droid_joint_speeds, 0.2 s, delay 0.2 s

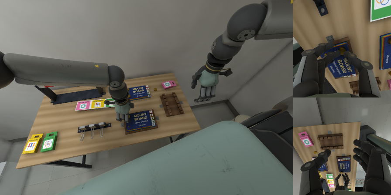R joints -2 117 6 140 -70 19 -24, 333 -377 229, 0 0 -100, -98 18 0, 60, tips 0 -39 145, 23 38 146, 0 38 146, -23 38 146. L joints 100 4 -116 103 -64 4 -25, 431 -27 67, 0 0 -100, 84 -54 0, 7, tips 0 13 145, 23 -29 147, 0 -11 147, -23 -29 147. Torso joints 759. Base. Head -22 55. Camera 121 -29 655, 53 -21 -82, -37 -93 0

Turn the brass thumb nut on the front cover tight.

[-0.01, -0.01, 0.00, 0.00, 0.01, -0.02, 0.00, 0.52, 0.000, 0.000, 0.000, 0.000, 0.000, 0.000, 0.000, 0.000, 0.000, 0.000, 0.000, 0.000, -0.25, 0.06, 0.29, -0.07, -0.33, -0.16, 2.18, 0.95, 0.000, 0.000, 0.000, 0.000, 0.000, 0.000, 0.000, 0.000, 0.000, 0.000, 0.000, 0.000, 0.005, 0.000, 0.000, 0.00, 0.00, 0.00]
